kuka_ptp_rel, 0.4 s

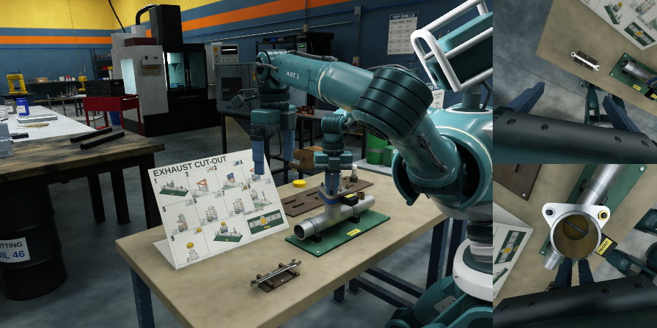R joints 107 11 -100 104 -75 80 -31, 364 28 155, 0 1 -100, -85 -52 0, 13. L joints -5 121 26 106 126 -98 27, 352 370 335, 0 0 -100, 0 -100 0, 110. Torso joints 376. Base. Camera -59 1002 554, 59 -76 -28, -80 -60 -4

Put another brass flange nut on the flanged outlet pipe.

R: PTP_REL {A1 3.45, A2 -0.75, A3 -3.82, A4 -0.89, A5 3.16, A6 -3.58, A7 42.63}
R: GRIP(10.7)
L: PTP_REL {A1 -0.06, A2 0.04, A3 0.01, A4 0.00, A5 0.01, A6 0.05, A7 0.01}
